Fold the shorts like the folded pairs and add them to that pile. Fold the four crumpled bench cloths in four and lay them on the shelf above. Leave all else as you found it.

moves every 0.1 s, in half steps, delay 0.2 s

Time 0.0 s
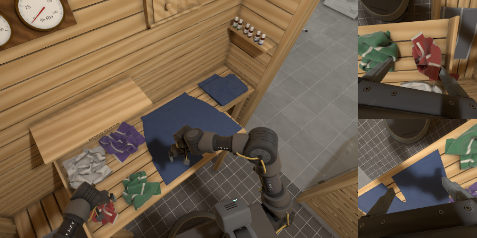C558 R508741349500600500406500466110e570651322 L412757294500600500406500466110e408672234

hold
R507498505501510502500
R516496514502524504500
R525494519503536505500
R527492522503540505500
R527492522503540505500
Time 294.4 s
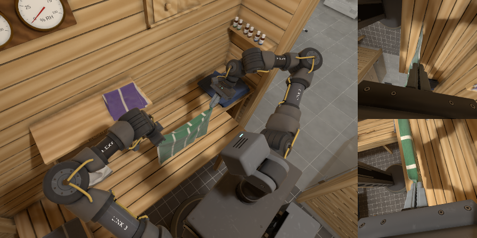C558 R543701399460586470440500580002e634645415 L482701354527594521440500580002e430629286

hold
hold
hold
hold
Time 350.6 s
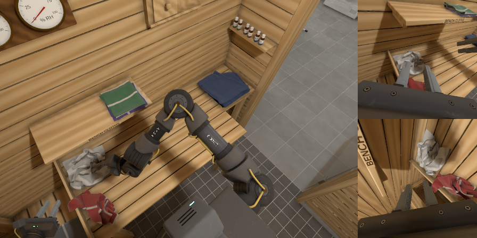C558 R419724331425563521560578483027e502641357 L377716289497546589600500504030e380673166

R496552493498480501500 L480548465503484461500
R497550495499482503500 L481550467501484462500
R496552493501482502503 L482550469502482463503
R496552493500482500500 L482550473502482463500
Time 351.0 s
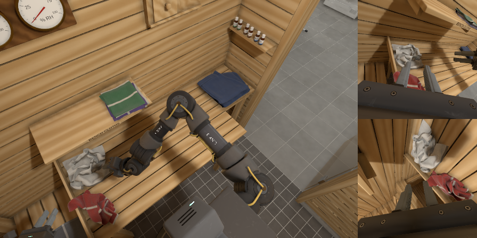C558 R418734330423562510562578490027e505651363 L373725282499546589595474514030e383675161

R496552491498480501500 L483550475503482461500
R496552491498480501500 L487548479503484461500
R496552493499482503500 L489548483503484461500
R496552493499482503500 L490548489501484462500
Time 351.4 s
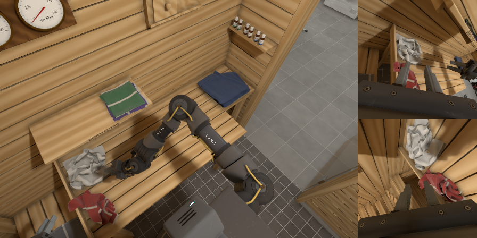C558 R417745328421562500562578497030e507662367 L369735277500545589583449525033e384677159

R496550491499482503500e514562511 L492546493501484462500
R494548492499482503500e513564507 L496544496499484462500
R494548492500482504500e513564504 L497544495499484462500e491514518
R491546491500482504500e509560500 L496542496499484462500
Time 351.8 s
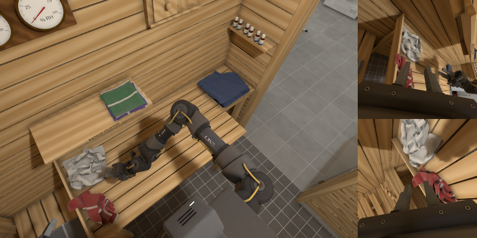C558 R416755326421561490561579505030e509673369 L367745275503544590563430533033e383680161

R490544489498482505500e507560496 L496540496500484460503
R490546489498482505500e506554495 L496544497500484460500
R490548489500482504500 L496544497499484462500
R487548488500482504500e500552487 L496544497499484462500
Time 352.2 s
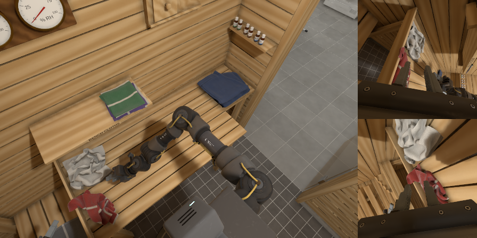C558 R414764325421558480557581512030e511685370 L367753274505543590538416539033e382683164

R485548488500482504500e501558484 L497544499498484461500
R487550488500482504500 L497544499498484461500
R486548489498482505503 L496542502500484460500
R486548489498484505500 L496544502501484462500
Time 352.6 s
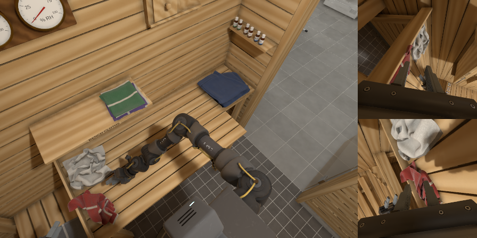C558 R411774322422556471553583519030e511696367 L366762274506543590510410542036e381687168

R487544488500484504500 L497542504500486464500
R491530491 L498528501499490476500
hold
hold
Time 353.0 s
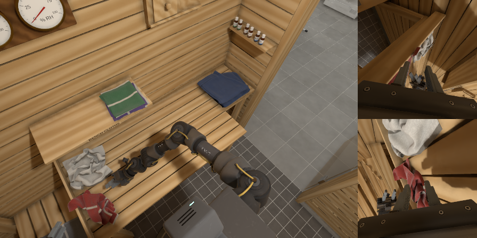C558 R409783320425553461547585524033e509705362 L365770274508541591483411542036e380693172

R503498501500500500500
hold
hold
hold
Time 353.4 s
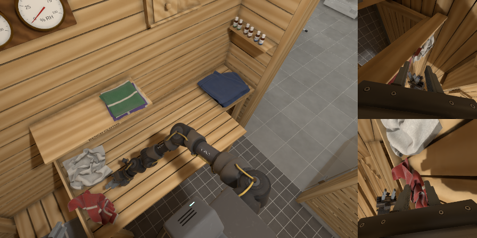C558 R409784320425553461547585525033e508706361 L365771274508541591480411542036e380694172

hold
hold
R499500503 L500500500
hold
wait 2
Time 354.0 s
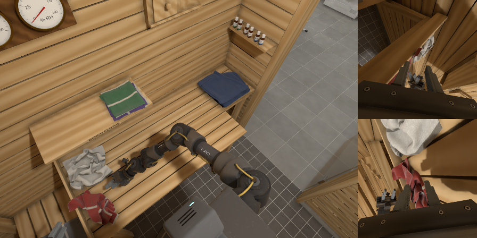C558 R408784320425553461547585525033e508706361 L365771274508541591480411542036e380694172

R491498491492508497500 L503502505500504513500
R481496480486516494500 L504504512500506527500
R475496477483520493500 L503506514499508534500
R476498479483520493500 L503508514498508532500
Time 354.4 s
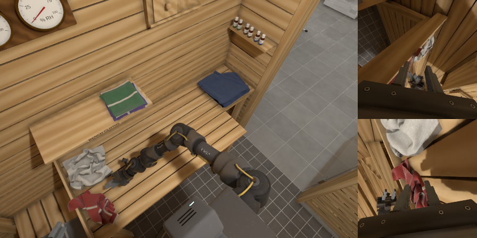C558 R408784320424553461548585522033e508707361 L365771274508542591483411542036e380694173

R478498482482520491500 L502508517498508532500
R479498484482520491500 L503508519499508534500
R481498485483520493500 L501508520499508534500e495506521
R482502487483520493500 L501510520501510533500e495504521
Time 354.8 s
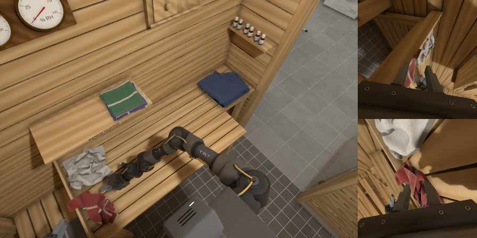C558 R403783316422553466555584505033e506710357 L366773277503543590506410543036e380695175

R482504491486518494500 L501510524500508531500
R482510491488514495503 L500514527499508530500
R482516491492510497500 L499514530499506525500
R485518496495508498500 L498514528499504521500
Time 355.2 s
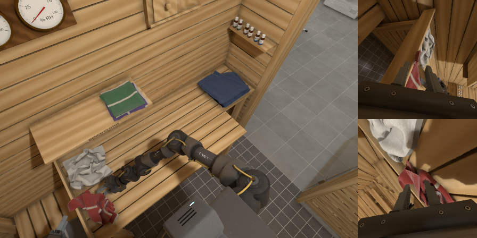C558 R399783313421553470558580488033e504713354 L366775281499543590529414542036e379697179

R492512497 L500508518500502513500
R497504499 L500502509
R501500502500500500500
hold
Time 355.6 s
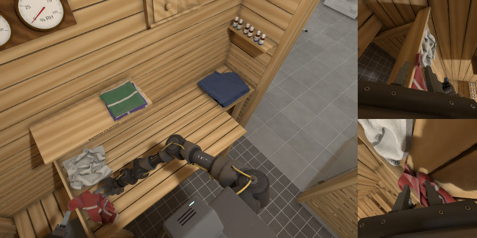C558 R396786312420553472559579481036e502716350 L366777287496543590542419541036e378699183

hold
R500500500
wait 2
R497496499 L499504507
R495494498 L498508514
R491494496 L499510521
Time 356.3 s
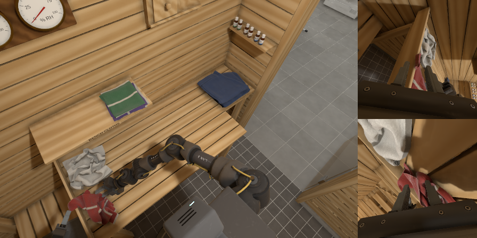C558 R396786312420553472559579481036e502716350 L366777287495543590543419541036e378700183

R489496496 L499510521500500500496
R487498496 L499510521
R485498496 L498510519500500500494
R482500496 L498510519
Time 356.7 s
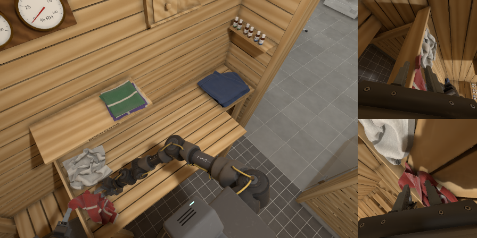C558 R394786311420553472559579481036e501716349 L365779290495543590543419541036e378702187

R481500498 L500510518
R487500500 L500506513
hold
hold
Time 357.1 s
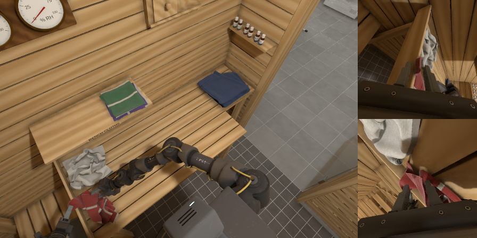C558 R391785311420553472559579481036e499716346 L365781294495543590543419540030e378704190

hold
hold
R496502500 L500502504500500500497
R489502501 L501504506500500500491
R487504500
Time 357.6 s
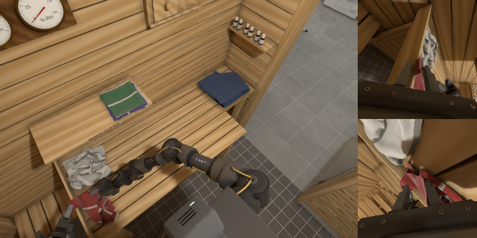C558 R390785311420553472559579481036e498716345 L365781295495543590543419541030e378704191

R485504501 L501500502500500500492
R487504500
R487504502 L500498500500500500494
R487504502 L500500500
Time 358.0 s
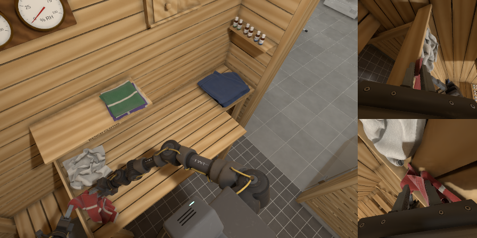C558 R388786311420553472559579481036e496716342 L365782296495543590543419541014e378705192

R487504500
hold
hold
hold
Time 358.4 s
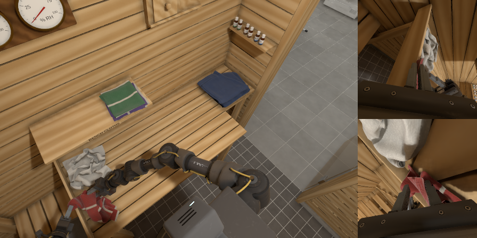C558 R385787311420553472559579481036e494717339 L365782296495543590543419541005e378705192

L500500500500500500495
hold
hold
hold
hold
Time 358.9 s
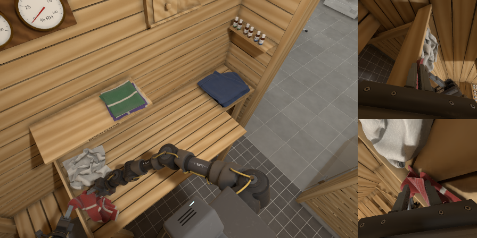C558 R385787311420553472559579481036e494717338 L365782296495543590543419541003e378705192

hold
R500500500
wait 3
R494500501
R489502501
R484504499
R487504500
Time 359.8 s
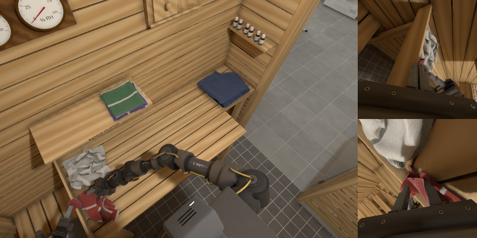C558 R384787311420553472559579481036e494717338 L365782296495543590543419541002e378705192

R491502500
R496500502
hold
R500500500500500500493
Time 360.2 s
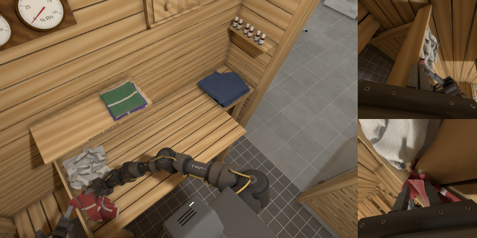C558 R382788311420553472559579481036e492718334 L365782296495543590543419541002e378705192

hold
hold
hold
R502500499500500500493
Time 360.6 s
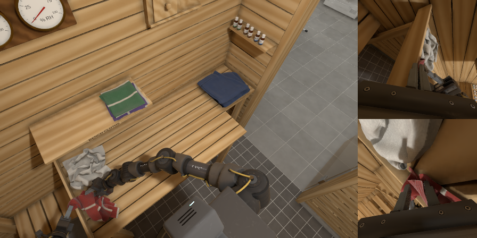C558 R382788311420553472559579481029e492718333 L365782296495543590543419541002e378705192

hold
hold
hold
R501500502500500500492
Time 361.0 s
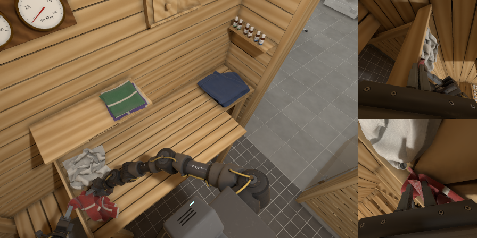C558 R382788311420553472559579481022e492718333 L365782296495543590543419541002e378705192

R503502501
hold
hold
hold
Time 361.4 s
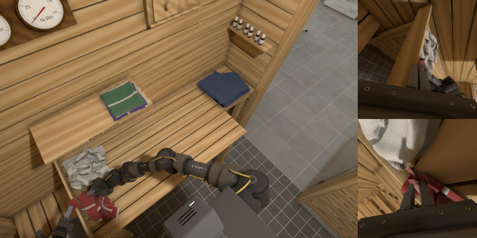C558 R382788311420553472559579481014e492718334 L365782296495543590543419541002e378705192

R500500500500500500495
hold
hold
hold
R502500499500500500492
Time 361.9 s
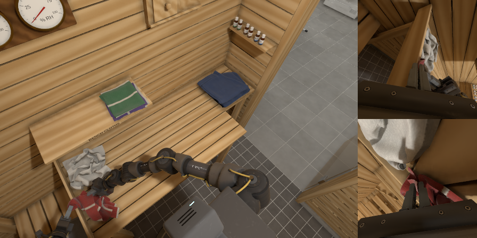C558 R382788311420553472559579481008e492718334 L365782296495543590543419541002e378705192

hold
hold
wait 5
R508482498506494504500 L503480496500508504500
R516462496513490507500e511468548 L503462492500514509500
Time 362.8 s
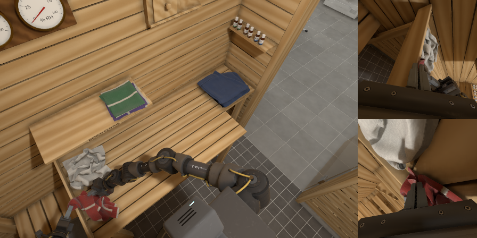C558 R382788311420553472559579481002e492718334 L365782296495543590543419541002e378705192

R521450498516486510500e512458559 L501452488500518513500
R525450496517484512500e514458555 L504452489500520513500
R526452498519484511500 L504454491500520513500
R526452498519484511500 L506452490500520513500
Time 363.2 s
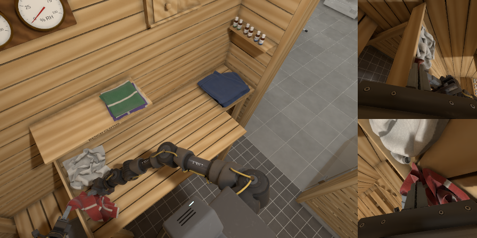C558 R385783311420552471557582490002e494713341 L365776294500543590550422537002e377700189

R530446498521482512500 L513448489501522515500
R538440499525480514500 L518442487499526516500e495454480
R542436499526478516500 L522440487500528518500e496454482
R543436501526476516500 L525440487501530520500e497454481
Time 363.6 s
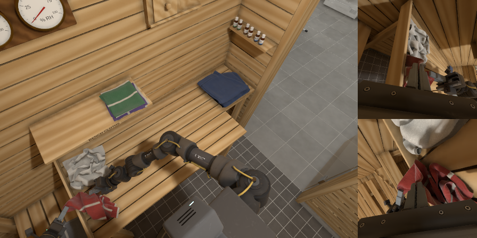C558 R390773310419550469551586507002e497705351 L366767292508543590562427529002e376693185

R546438502526476516500 L527444487501530520500
R547438504528476515500 L529444487500530518500
R547440505528478515500 L529446487500528518500
R547440505526478516500e523434533 L530444489500528518500
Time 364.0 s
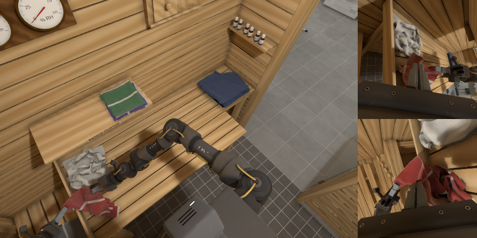C558 R398760310419547466538587530002e501693360 L371755290520544587575436516002e375684181

R549442509526476516500e530440534 L530444492501528520500
R550440511525476514500e544454538 L529444495501528520500
R554438513525478514500e551456539 L530442498500528518500
R555438517525478514500 L534442501500528518500
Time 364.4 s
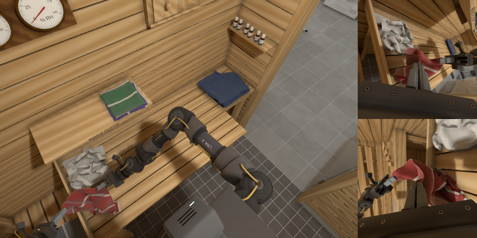C558 R408749312419546462523583551002e507681368 L377744287530547583584446500002e376678177

R556438519525478514500 L537442502500528518500
R557438520525478514500 L538442504500526518500e500464509
R559442520525480514500e564456530 L539444507500526518500e496462515
R561442523525478514500e572464531 L541446511500526518500
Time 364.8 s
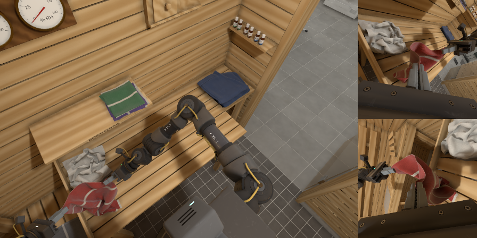C558 R419736315421545458507574567002e517670375 L383733287539552576589457484002e376672177

R560444526525478514500e569460526 L545448513500528518500
R561446528525478514500e568450520 L545450513500528518500
R561448528525478514500 L545452513500528518500
R563450527525478514500 L545454513500526518500
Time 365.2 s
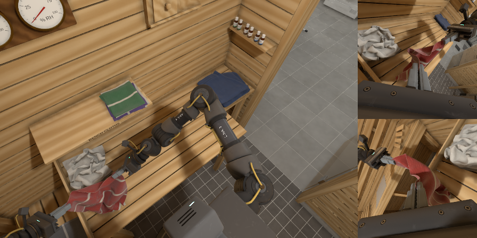C558 R431725319423545455489561579002e530662380 L391722289545557569589468468002e375664180

R564452529525478514500e584472516 L546456515500526518500
R565456532525480514500e588480514 L547458519500526518500
R567458536525480514500 L551462521499526516500
R569458535525478514500 L553462525499526516500
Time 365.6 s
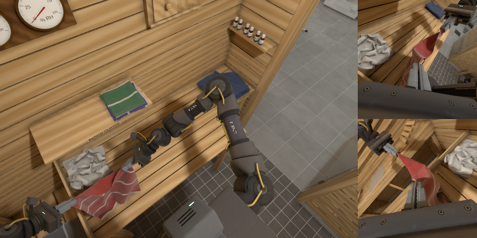C558 R443715324425546452472544585002e545653383 L400713291550562560585479452002e375657186

R569460535524478512500 L555464524500526518500
R567462536524480512500 L555466524500526518500
R567464536524480512500e589496495 L555468526502526517500
R568466537524480512500e590500493 L557468529501526515500
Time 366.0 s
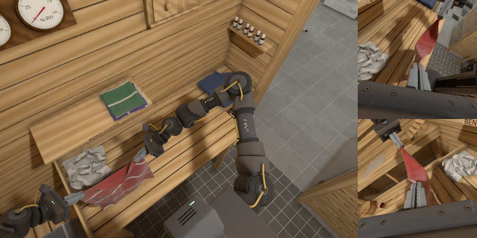C558 R457707331428547450457526586002e563648384 L410705296552569551577488437002e375649195

R568468542522480513500e588496487 L559472533499526516500
R564472539522480513500 L556476532499524516500
R542482526 L537484520501514511500
R518492509506494504500 L514492506502506504500
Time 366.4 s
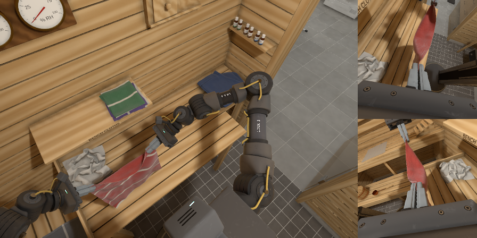C558 R470700339430549448444508583002e580647382 L421700301552574542566497425002e377640208

hold
hold
hold
hold
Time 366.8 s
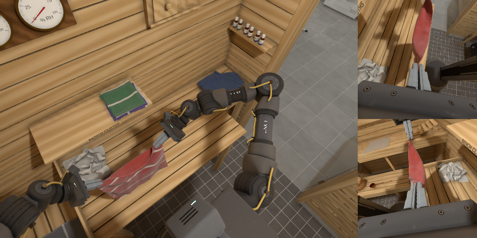C558 R476697342431550447439500579002e587647381 L426697304551577539560500420002e378637213

R504500503 L504500503
R504500503 L504500503
L501500502
R500500500
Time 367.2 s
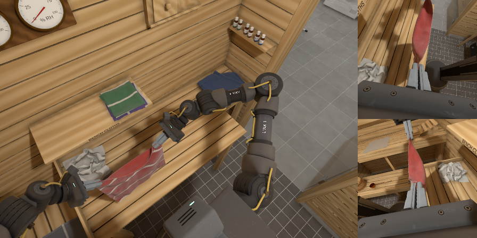C558 R476697342431550447439500579002e587647381 L426697304551576539561500420002e378637213

hold
hold
hold
hold
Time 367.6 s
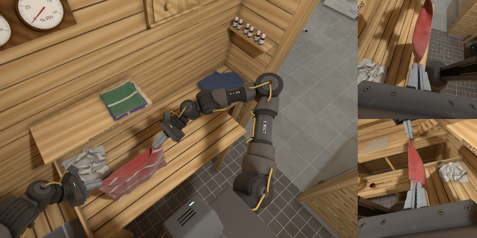C558 R476697342431550447439500579002e587647381 L426697304551576539561500420002e378637213

hold
hold
hold
hold
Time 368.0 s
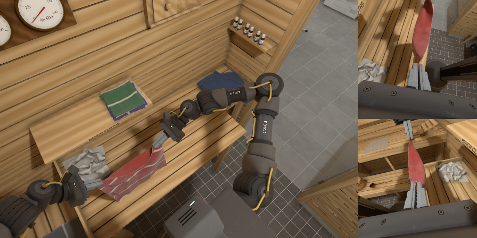C558 R476697342431550447439500579002e587647381 L426697304551576539561500420002e378637213

hold
hold
hold
hold
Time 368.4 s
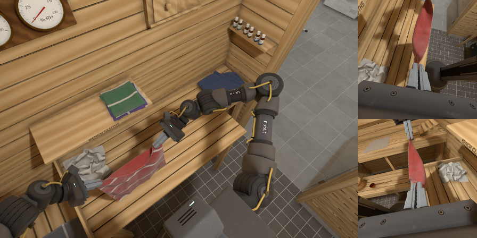C558 R476697342431550447439500579002e587647381 L426697304551576539561500420002e378637213

hold
hold
hold
hold
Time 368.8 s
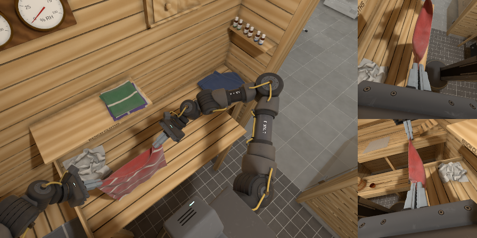C558 R476697342431550447439500579002e587647381 L426697304551576539561500420002e378637213

hold
hold
R521508498 L507508487
R540518495499500503500 L513518473e497502481
R550528488497500504500e554546495 L521526465
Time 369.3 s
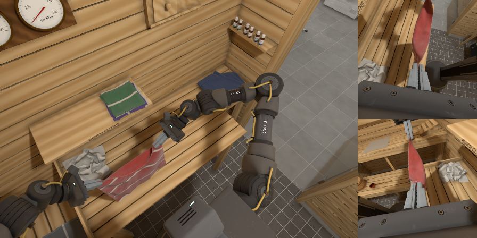C558 R476697342431550447439500579002e587647381 L426697304551576539561500420002e378637213

R547530483497500504500 L524530463
R537534479 L523534466
R525534478 L518534473
R510534488503500501500 L506536486501500502500
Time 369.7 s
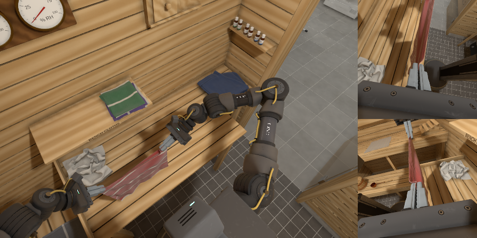C558 R484702340430548447439500580002e596654380 L430702299551576539561500420002e377639209

R500536500504500504500 L495536498504500504500
R490534516508500507500 L487534513506500508500
R481530530510500506500 L478528527509500509500
R471528541513500507500 L470526538512500510500
